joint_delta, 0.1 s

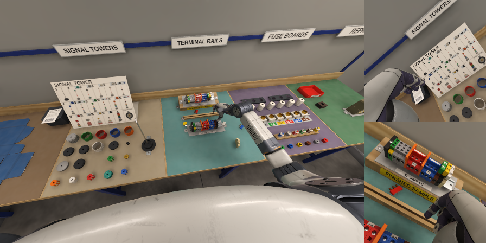R joints 12 35 -13 94 38 -56 16, 576 -298 80, 6 20 -98, 100 1 7, 39, tips 16 10 124, 15 84 125, 7 43 74, -10 40 66, -21 39 60. L joints -44 83 90 108 92 -99 12, 375 507 522, 0 0 -100, -100 0 0, 96, tips 15 12 123, 21 -106 124, 4 -106 125, -13 -107 122, -28 -104 102. Torso joints 821. Base. Head -9 54. Camera 118 -9 702, 58 -9 -81, -15 -99 0

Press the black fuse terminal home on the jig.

R476507514539480495524498t497502500m500500500r500500500l500500500 L502499503500501497500500 B500500500 E501500
